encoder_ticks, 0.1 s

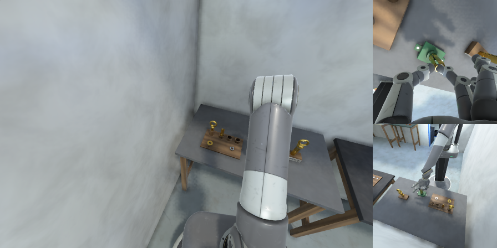R joints -2 44 -26 105 3 30 43, 589 -241 117, 7 -26 -96, 25 -93 27, 0, tips 0 -13 175, 30 95 176, 0 10 178, -30 108 170. Torso joints 837. Base. Camera 19 168 906, 68 9 -73, 13 -99 0
2027,2553,1755,3242,2083,2384,2533,0,0,-13,175,30,95,176,0,10,178,-30,108,170,837,0,0,2048

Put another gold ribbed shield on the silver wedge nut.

2024,2554,1753,3243,2083,2383,2535,0,0,-12,175,30,95,176,0,9,178,-30,108,170,837,0,0,2048
